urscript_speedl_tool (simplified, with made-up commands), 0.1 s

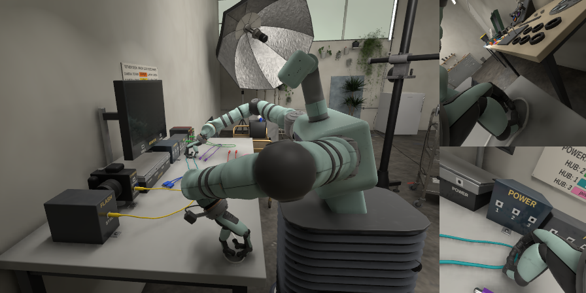R -174 426 1255, -9 94 -33, -96 1 28, 0, tips 16 33 90, 16 45 91, 6 36 61. L 30 426 492, -2 99 -13, -98 0 19, 0, tips 14 -32 90, 15 -47 91, 5 -36 63. Base. Camera 423, -1 27 96, 100 2 0

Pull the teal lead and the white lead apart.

right: speedl(in_tool([-0.031, 0.003, -0.016, 0.00, 0.00, 0.00]), a=5)
right: rq_move(253)
right: set_thumb([0.000, 0.000, 0.000])
right: set_index([0.000, 0.000, 0.000])
right: set_middle([0.000, 0.000, 0.000])
left: speedl(in_tool([0.000, 0.000, 0.000, 0.00, 0.00, 0.00]), a=5)
left: rq_move(254)
left: set_thumb([0.000, 0.000, 0.000])
left: set_index([0.000, 0.000, 0.000])
left: set_middle([0.000, 0.000, 0.000])
set_base([0.000, 0.000, 0.00])
